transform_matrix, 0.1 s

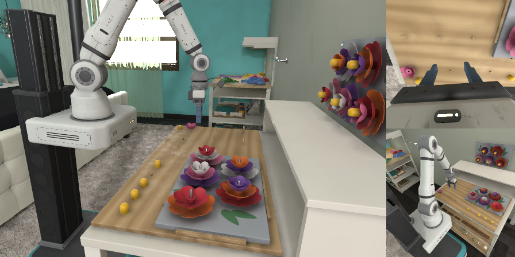R 515 122 879, 0 0 -100, 8 -100 0, 64. Base. Camera 647 -823 1148, -16 94 -32, 99 17 1
matrix: 0.997 0.083 0.000 0.515 0.083 -0.997 -0.004 0.122 -0.001 0.004 -1.000 0.879; gripper: 0.064
base: 0.000 0.000 0.000

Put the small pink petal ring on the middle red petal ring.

matrix: 0.999 0.032 -0.004 0.496 0.032 -0.999 0.001 0.175 -0.004 -0.002 -1.000 0.878
